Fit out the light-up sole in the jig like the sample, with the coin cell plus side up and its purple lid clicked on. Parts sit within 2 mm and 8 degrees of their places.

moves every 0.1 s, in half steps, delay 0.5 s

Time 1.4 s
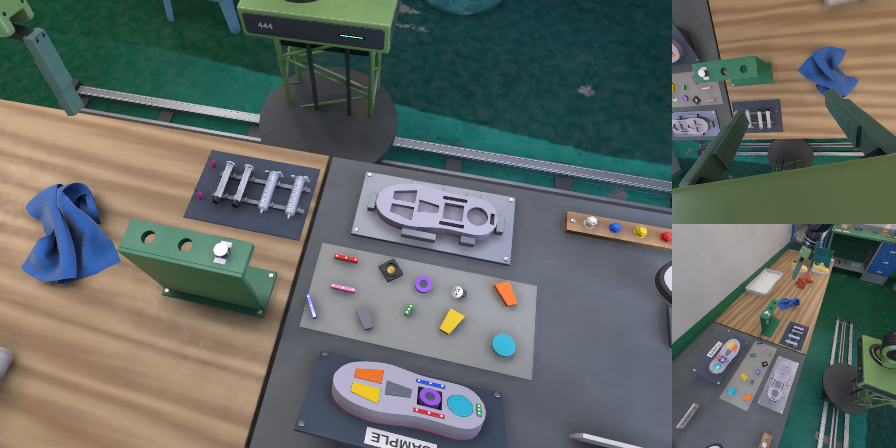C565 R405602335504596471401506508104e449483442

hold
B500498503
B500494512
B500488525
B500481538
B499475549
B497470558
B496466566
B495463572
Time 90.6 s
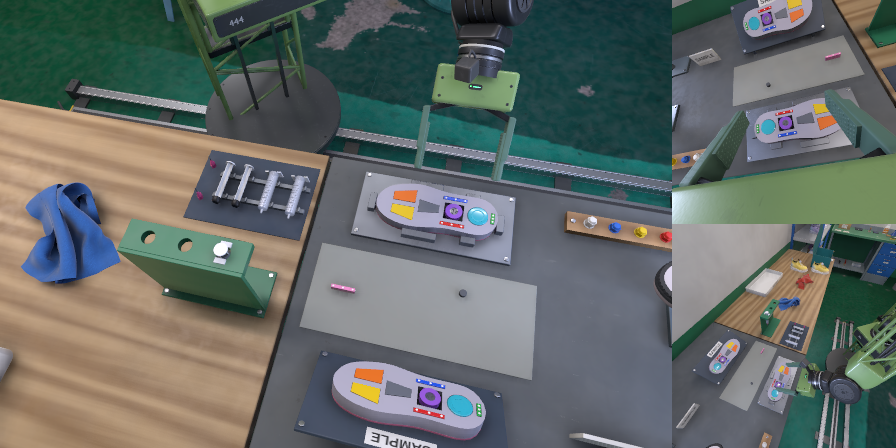C565 R539648338482561423403500523104e508510429

hold
hold
hold
hold
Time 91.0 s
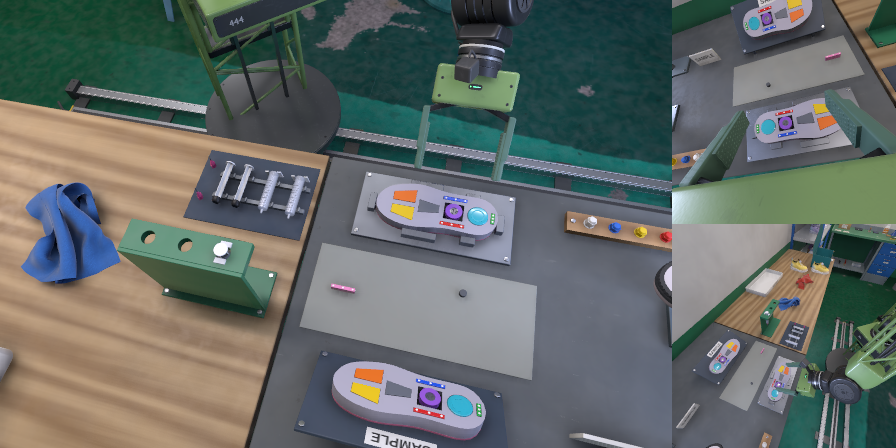C565 R539648338482561423403500523104e508510429

done
